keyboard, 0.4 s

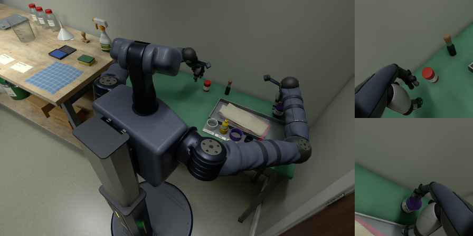R 549 759 781, -1 100 0, 64 1 77, 68, tips 15 5 124, 24 88 125, 7 88 125, -10 40 66, -21 39 59. L 143 754 969, 0 100 0, -55 0 -83, 26, tips 15 -26 124, 23 -67 126, 6 -67 125, -10 -40 66, -21 -39 59. Base. Camera 867, 3 75 66, 100 -3 0

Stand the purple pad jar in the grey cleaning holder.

R> d47 f10 w18 e3 L> x1
